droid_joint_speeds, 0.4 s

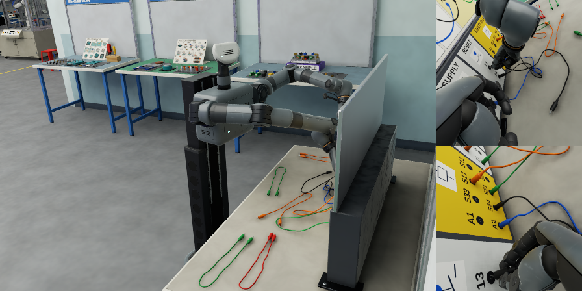R joints 98 10 -98 59 -124 69 39, 682 112 124, 91 30 -28, 2 -71 -70, 0, tips 15 36 123, 24 58 127, 6 44 123, -14 43 56. L joints 8 99 -4 115 118 -57 -31, 502 343 190, -1 0 -100, -61 79 1, 14, tips 17 -25 107, 26 -67 109, 6 -44 75, -13 -40 66. Torso joints 661. Base. Camera 1299 -1410 921, -63 68 -39, 75 66 -6

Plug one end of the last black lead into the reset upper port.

[-0.06, -0.13, 0.03, -0.34, 0.02, -0.10, -0.19, 1.00, 0.004, 0.022, -0.015, 0.000, -0.013, -0.007, 0.000, -0.012, -0.010, 0.000, 0.000, 0.000, 0.07, -0.05, -0.06, -0.02, -0.04, -0.04, 0.01, 0.85, 0.000, 0.000, 0.000, 0.000, 0.000, 0.000, 0.000, 0.000, 0.000, 0.000, 0.000, 0.000, 0.000, 0.000, 0.000, 0.000]
